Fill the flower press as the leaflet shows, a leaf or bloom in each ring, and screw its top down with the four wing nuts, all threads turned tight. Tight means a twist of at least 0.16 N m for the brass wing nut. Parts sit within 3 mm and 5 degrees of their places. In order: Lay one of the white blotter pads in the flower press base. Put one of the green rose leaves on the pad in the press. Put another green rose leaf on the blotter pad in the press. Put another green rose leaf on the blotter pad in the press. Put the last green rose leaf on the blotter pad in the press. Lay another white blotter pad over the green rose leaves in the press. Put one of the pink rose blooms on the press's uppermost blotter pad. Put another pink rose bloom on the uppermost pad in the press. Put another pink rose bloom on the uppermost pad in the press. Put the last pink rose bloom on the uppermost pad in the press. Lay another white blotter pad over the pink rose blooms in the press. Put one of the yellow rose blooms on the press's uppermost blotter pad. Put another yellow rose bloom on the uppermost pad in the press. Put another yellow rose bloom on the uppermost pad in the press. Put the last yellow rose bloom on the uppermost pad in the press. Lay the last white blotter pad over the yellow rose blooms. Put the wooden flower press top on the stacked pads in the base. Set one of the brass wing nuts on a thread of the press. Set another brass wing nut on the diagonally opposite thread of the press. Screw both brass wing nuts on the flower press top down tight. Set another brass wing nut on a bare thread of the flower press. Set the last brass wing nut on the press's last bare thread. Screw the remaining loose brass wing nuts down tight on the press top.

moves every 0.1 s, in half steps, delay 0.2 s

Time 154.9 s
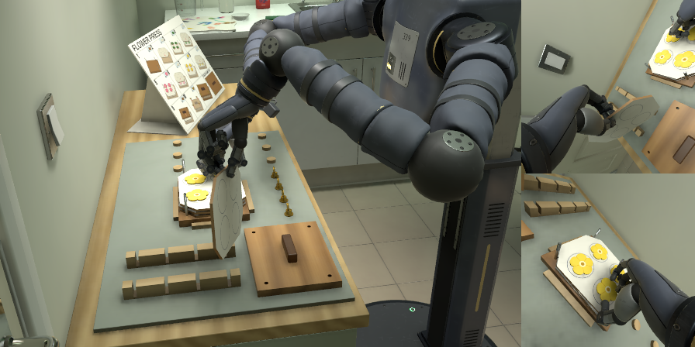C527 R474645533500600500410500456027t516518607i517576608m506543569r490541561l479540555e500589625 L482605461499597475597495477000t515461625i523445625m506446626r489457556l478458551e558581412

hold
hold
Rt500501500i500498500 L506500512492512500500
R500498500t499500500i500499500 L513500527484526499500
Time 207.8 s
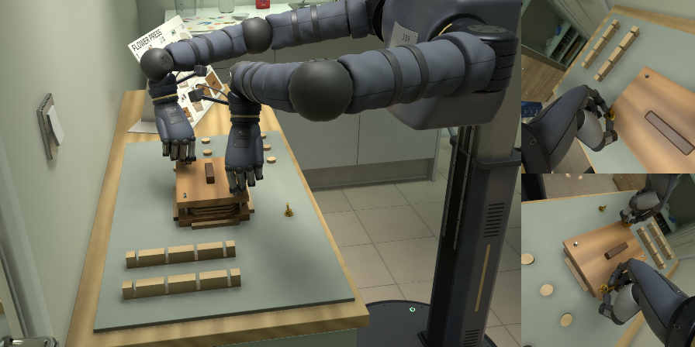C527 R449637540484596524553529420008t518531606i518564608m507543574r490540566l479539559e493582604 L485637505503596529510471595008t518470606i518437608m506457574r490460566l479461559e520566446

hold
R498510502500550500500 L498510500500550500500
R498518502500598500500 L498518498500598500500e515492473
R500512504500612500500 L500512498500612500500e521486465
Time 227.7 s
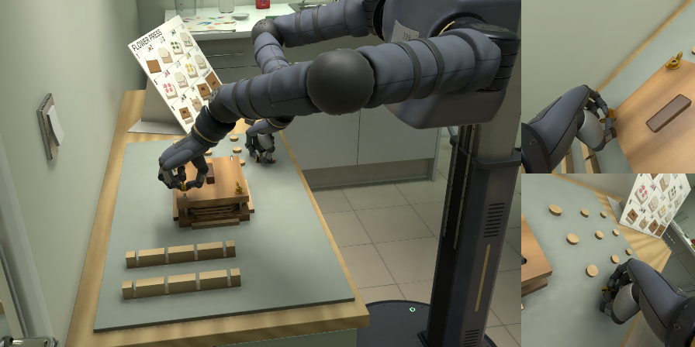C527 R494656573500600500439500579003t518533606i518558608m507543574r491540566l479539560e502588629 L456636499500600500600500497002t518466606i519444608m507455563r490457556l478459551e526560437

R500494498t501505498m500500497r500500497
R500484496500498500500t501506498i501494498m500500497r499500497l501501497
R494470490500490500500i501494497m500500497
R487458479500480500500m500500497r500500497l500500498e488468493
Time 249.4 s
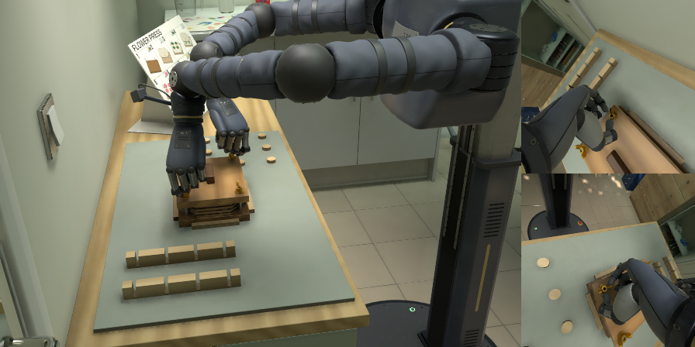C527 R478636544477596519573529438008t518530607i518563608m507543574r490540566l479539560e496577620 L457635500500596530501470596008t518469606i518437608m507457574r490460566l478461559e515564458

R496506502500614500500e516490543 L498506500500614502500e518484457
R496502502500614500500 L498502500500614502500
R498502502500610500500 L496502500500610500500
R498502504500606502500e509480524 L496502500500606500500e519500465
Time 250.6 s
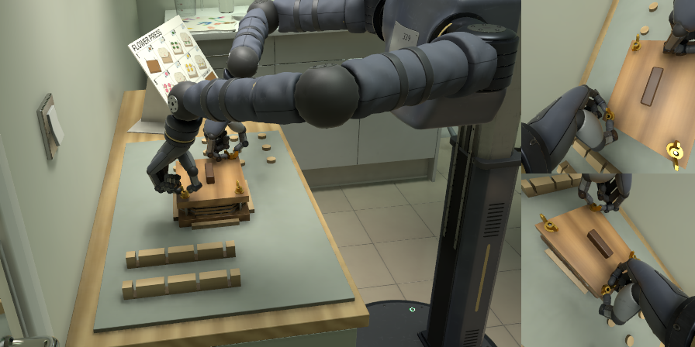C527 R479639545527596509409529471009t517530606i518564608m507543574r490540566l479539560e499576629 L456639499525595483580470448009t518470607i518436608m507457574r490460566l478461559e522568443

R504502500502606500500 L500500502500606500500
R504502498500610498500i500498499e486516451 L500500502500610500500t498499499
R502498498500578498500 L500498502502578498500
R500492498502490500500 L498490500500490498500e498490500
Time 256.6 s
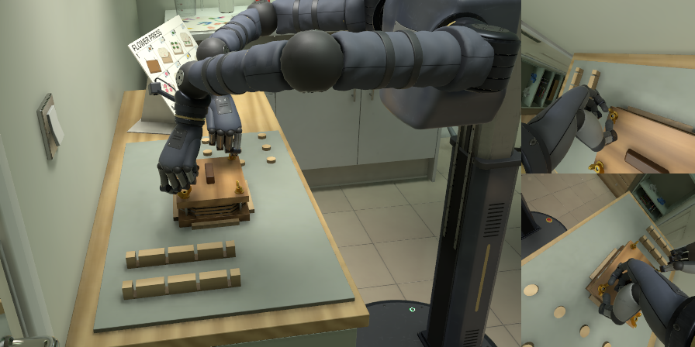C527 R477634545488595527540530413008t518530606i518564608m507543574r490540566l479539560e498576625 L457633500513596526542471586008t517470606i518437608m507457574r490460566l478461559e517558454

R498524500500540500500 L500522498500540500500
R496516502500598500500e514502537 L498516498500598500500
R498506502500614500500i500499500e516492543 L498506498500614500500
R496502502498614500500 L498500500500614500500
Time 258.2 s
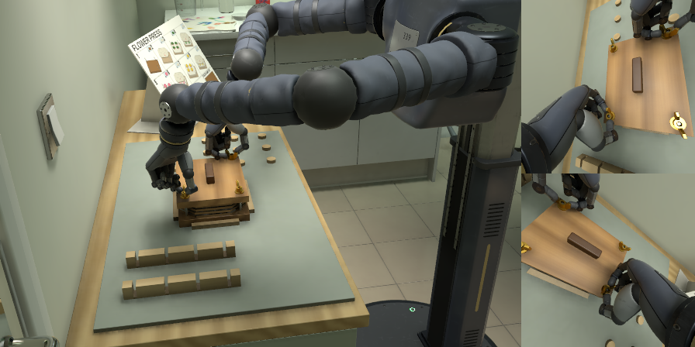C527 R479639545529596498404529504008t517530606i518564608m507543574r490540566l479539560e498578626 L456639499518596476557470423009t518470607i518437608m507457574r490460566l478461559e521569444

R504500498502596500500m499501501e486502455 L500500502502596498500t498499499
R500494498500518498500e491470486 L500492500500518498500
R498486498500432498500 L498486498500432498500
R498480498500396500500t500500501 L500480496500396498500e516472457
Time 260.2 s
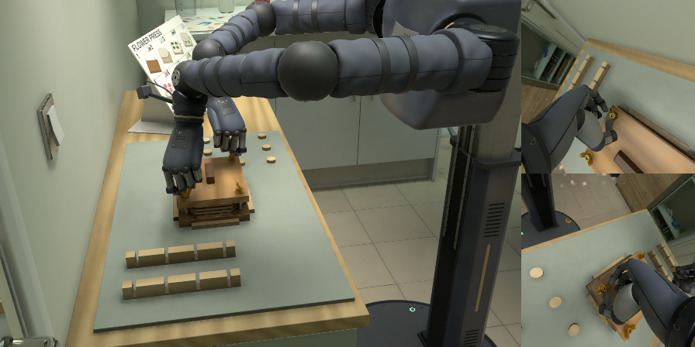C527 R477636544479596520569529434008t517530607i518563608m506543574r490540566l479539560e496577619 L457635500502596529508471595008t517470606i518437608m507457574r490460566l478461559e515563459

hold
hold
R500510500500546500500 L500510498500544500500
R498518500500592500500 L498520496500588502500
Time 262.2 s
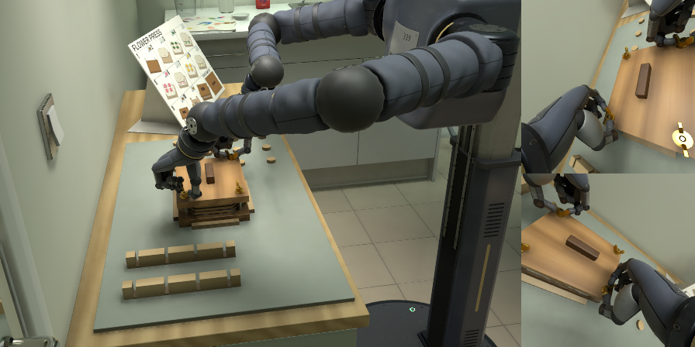C527 R479640545505600500400505508009t517530607i518564608m506544574r490540566l479539560e499586623 L456640499500600500569500428009t519470607i517436608m507457574r490460566l478461559e529570433

R502502498502586500500t502501499i500499499e475480419 L500500502500544500500t496499499
R502502498502572500500e477464435 L500500502500532500500t495499499i501503498
R502502500502552500500e486472453 L500500500500518500500t494498499
R502502502502532498500t506501500i499497499e493482470 L500500500500508500500t493498500
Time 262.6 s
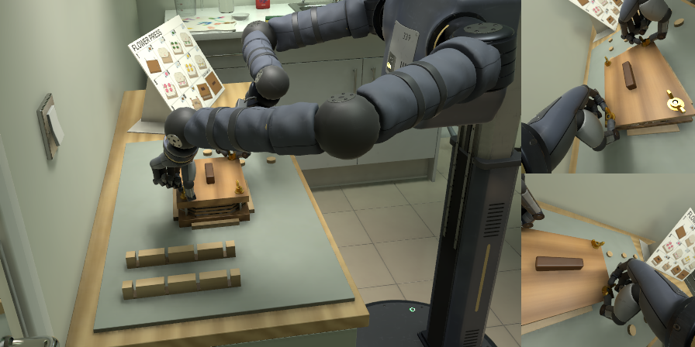C527 R479640545500600499417500556010t515530606i518565608m506544574r490540566l479539560e495585611 L455640500500600500543500410010t521470606i517435608m507457574r490460566l478461559e528576435

R502502502502518498500 Lt495499499
Rt505502499i500497498 Lt496496499i501505498m500500498r500500499l501500499
Rt504505499i500495498m500500497r500500497l500500498 L500500502t496494498i501508497m500500497r500500497l501500497
Rt505507498i501493497l501500497 L500500502t497493497i502509496m500500497
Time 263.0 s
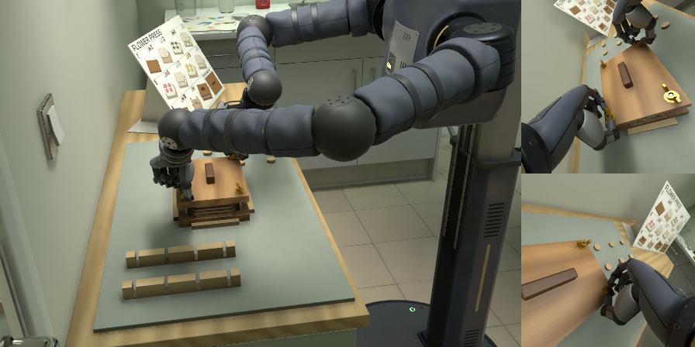C527 R479640545499600500435500576010t513529606i518565608m506544574r490540566l479539560e493581604 L455640500500600500536500407009t522470606i517434608m507457574r490460566l478461559e528577436

Rm500500497r500500497 L500500502500504500500m500500497r500500497l501500497
Rm500500497r500500497l501501497 Li501507497m500500497r500500497l500500498
R500500502m500500497r500500497 Lt495495498i501506497m500500497l500500498
R500500502500498500500i500494497l500500498e498488500 L502500502500498500500t496496499r500500498l500500498
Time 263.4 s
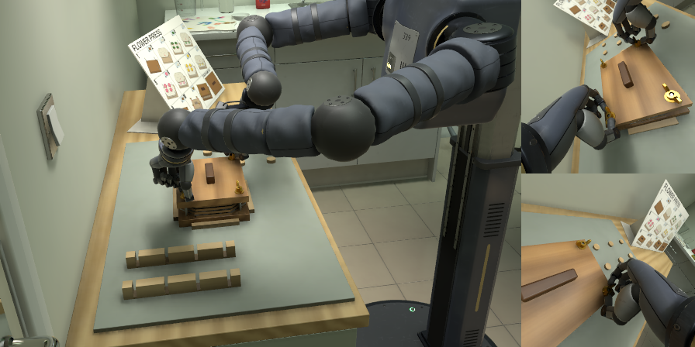C527 R479640545500600500435500576010t513530606i518565608m506544571r490540563l479539557e493581604 L455640499500600500536500407007t523468606i518436608m507457570r490460562l479461556e528577436

R500500502500490500500t503501500i499500498m500500501r500500501l501500501e496474502 L502500502500488500500t497502500i500500499m500500501r500500501l500500501
R500500502500476500500t502493501i498508500m500499504r500501504l500500503e494454510 L500500502500476500500t495508502i499492500m500500504r500500502l500500503
R500500502500458500500t501489501i498512500m500500505r500500504e497442516 L500500500500458500500t494513501i498488500m500500506
R498494500500444500500t501488501i499512500m500500504r500501503l500500503 L502494496500444500500t497512501i499488500r500500502l500501502
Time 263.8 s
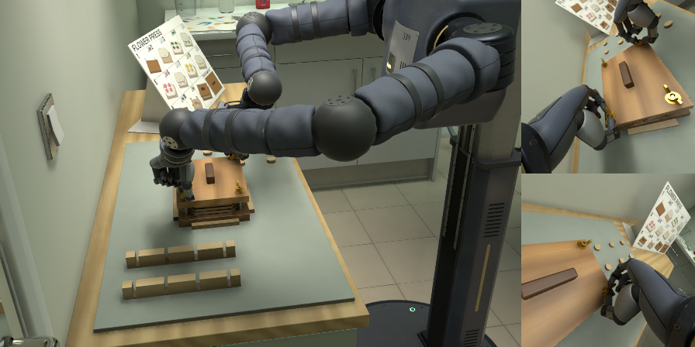C527 R479640545500600500432500573009t514530606i518564608m506544569r490540561l479539555e493578604 L455640500500600500540500408008t522469606i518435608m507457568r491460561l479461554e528577435

R498478498500438500500i499506500r500500502l500500502e506458544 L502478496500440500500t496509500i499494500r500500502l500500502
R500466508500440500500t500497500e513456560 L508466496500442500500t498503500e509448486
R499458534498448500500e526464587 L525462483500450500500t499501499r500500502
R499456560498452500500t500500499e541474614 L549464464500460500500l500500501e540468458
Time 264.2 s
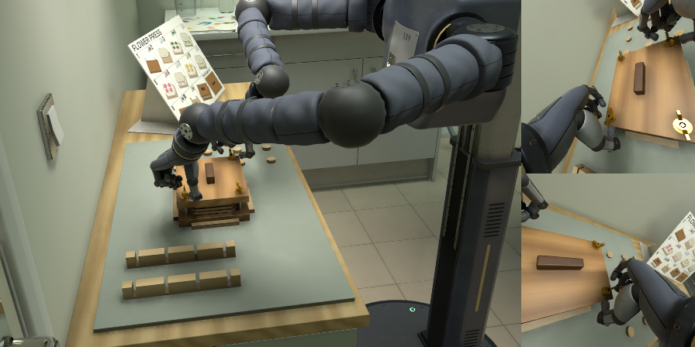C527 R478637545500600501407500536028t516517607i516577607m506544574r490540566l479540559e494565614 L456637499500600500575500434029t516484607i516423608m507457574r491460564l479461558e531566431

R497450582500450500500 L570462447500462498500e558468444
R500446594500450500500 L584458440500462500500e571472439
R502452592500452500500 L589462436500462500500
R499456580500458500500 L587462436500462498500
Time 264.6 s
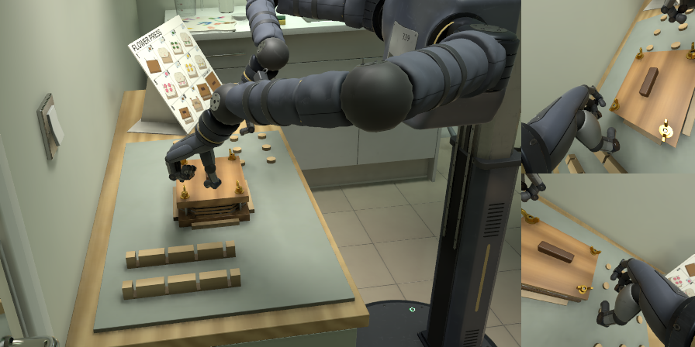C527 R477627560500600500400500498028t516517607i516577608m506544574r490540566l479540559e507558643 L468629490500600500592500461029t516483607i516422608m507457574r491460565l478461559e543559419

R497468560500468500500 L579464439500464498500
R498482536500480500500 L568470447500468498500
R499492516 L550478460500476496500
L531486475500486496500
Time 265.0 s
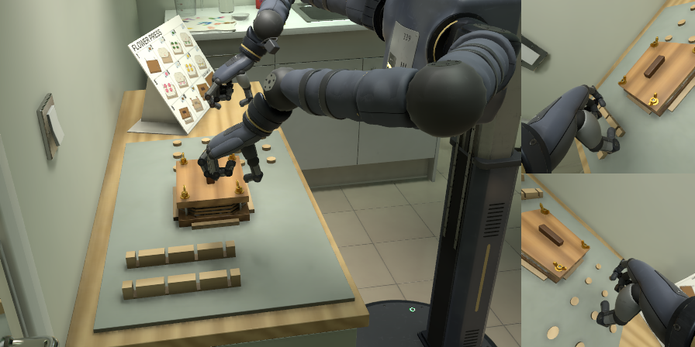C527 R477619575499600500405499470028t516517606i516577608m506544574r490540566l479540559e524558661 L486620477499600500599501488029t516483607i516422608m507457574r491460565l478461559e561558409

L514496489
hold
hold
L500500500
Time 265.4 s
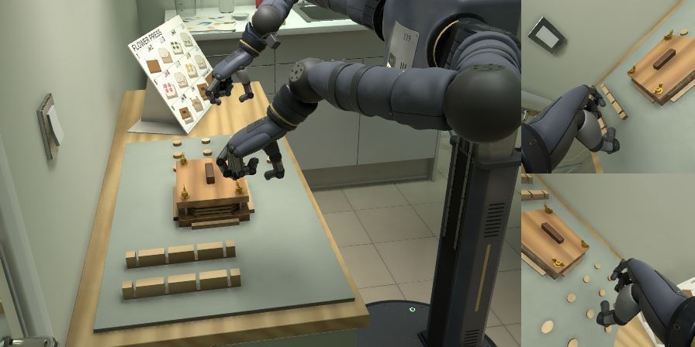C527 R477618576499600500405499469028t516517606i516577608m506544574r490540566l479540559e525558661 L492618473500600500600500497029t516483607i516422608m507457574r491460565l478461559e566558407

hold
hold
hold
hold
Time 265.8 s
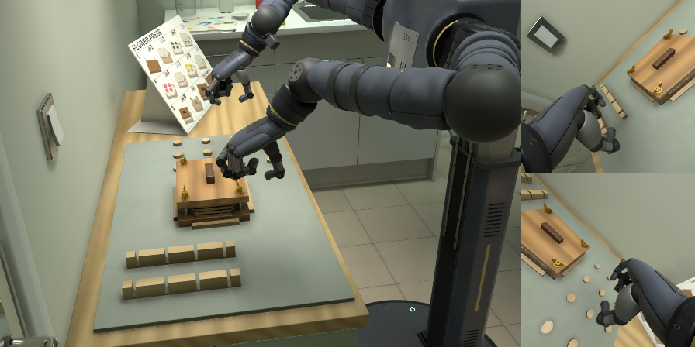C527 R477618576499600500405499469028t516517606i516577608m506544574r490540566l479540559e525558661 L492618473500600500600500497029t516483607i516422608m507457574r491460565l478461559e566558407

hold
hold
hold
hold
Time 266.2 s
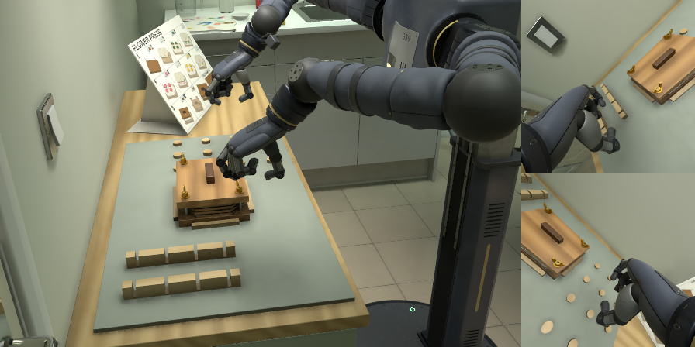C527 R477618576499600500405499469028t516517606i516577608m506544574r490540566l479540559e525558661 L492618473500600500600500497029t516483607i516422608m507457574r491460565l478461559e566558407

done
